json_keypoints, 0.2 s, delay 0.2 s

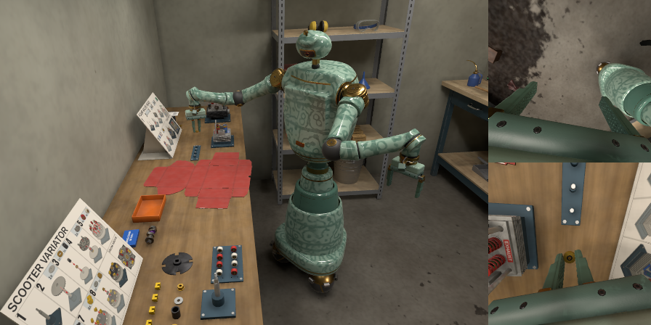R 448 -552 88, 3 -1 -100, 95 -32 3, 20. L 154 573 83, 0 0 -100, 0 -100 0, 110. Base. Camera 1354 1135 832, -53 -72 -46, -79 61 -4
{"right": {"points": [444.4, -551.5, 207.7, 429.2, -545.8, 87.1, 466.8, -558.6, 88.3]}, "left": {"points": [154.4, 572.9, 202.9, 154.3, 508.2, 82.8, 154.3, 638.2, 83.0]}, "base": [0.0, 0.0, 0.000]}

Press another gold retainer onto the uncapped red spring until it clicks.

{"right": {"points": [381.2, -519.8, 277.2, 373.8, -513.8, 157.2, 391.7, -523.4, 157.3]}, "left": {"points": [154.4, 573.1, 202.8, 154.3, 508.3, 82.7, 154.3, 638.3, 82.9]}, "base": [-0.1, -0.1, 0.000]}
